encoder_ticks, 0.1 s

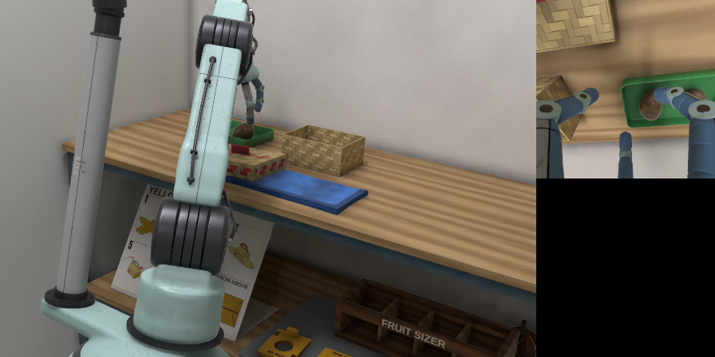R joints -36 25 57 -16 80 -16, 533 304 97, 18 -4 -98, 59 80 8, 77, tips 0 -46 147, 41 23 146, -40 23 147. Torso joints 57. Base. Camera -813 -689 536, 78 53 -34, 57 -82 4
1633,2330,2701,1864,2957,1865,77,0,-46,147,41,23,146,-40,23,147,57,0,0,2048

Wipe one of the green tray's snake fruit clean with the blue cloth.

1645,2403,2579,1896,2944,1655,77,0,-47,146,40,23,146,-40,23,146,57,0,0,2048
